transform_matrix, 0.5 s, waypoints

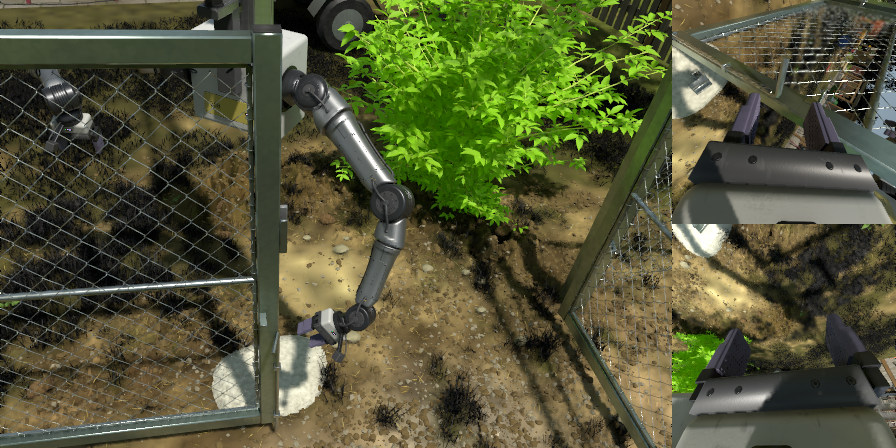R 366 -339 1044, -22 -9 -97, 37 -93 0, 94. L 403 418 669, 31 -76 -57, 22 -53 82, 55. Camera 1358 825 1965, -72 -27 -64, -41 91 7
right matrix: 0.900 0.374 -0.223 0.366 0.363 -0.927 -0.091 -0.339 -0.241 0.001 -0.971 1.044; gripper: 0.094
left matrix: 0.927 0.219 0.306 0.403 0.376 -0.526 -0.763 0.418 -0.006 0.822 -0.570 0.669; gripper: 0.055

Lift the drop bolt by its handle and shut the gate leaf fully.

right matrix: 0.901 0.372 -0.224 0.366 0.361 -0.928 -0.090 -0.339 -0.241 0.001 -0.970 1.044
left matrix: 0.923 0.219 0.315 0.433 0.384 -0.533 -0.754 0.345 0.002 0.817 -0.576 0.611
